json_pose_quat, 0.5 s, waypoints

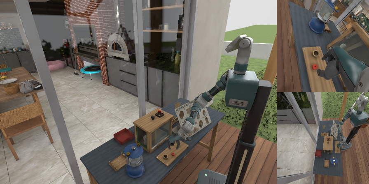R 403 258 848, -1 -1 -100, 91 42 -1, 23, tips 15 21 124, 15 73 126, 6 44 75, -10 41 66, -21 39 59. Base. Camera 178 1203 1803, 43 -79 -43, -89 -46 -5
{"arm": {"position": [0.403, 0.258, 0.848], "rotation": [0.003, -0.539, -0.842, 0.005], "gripper": 0.023, "thumb": [0.015, 0.021, 0.124], "index": [0.015, 0.073, 0.126], "middle": [0.006, 0.044, 0.075], "ring": [-0.010, 0.041, 0.066], "little": [-0.021, 0.039, 0.059]}, "base": [0.000, 0.000, 0.000]}

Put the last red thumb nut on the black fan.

{"arm": {"position": [0.404, 0.256, 0.786], "rotation": [0.001, -0.539, -0.842, 0.002], "middle": [0.006, 0.043, 0.074], "ring": [-0.010, 0.040, 0.066]}}
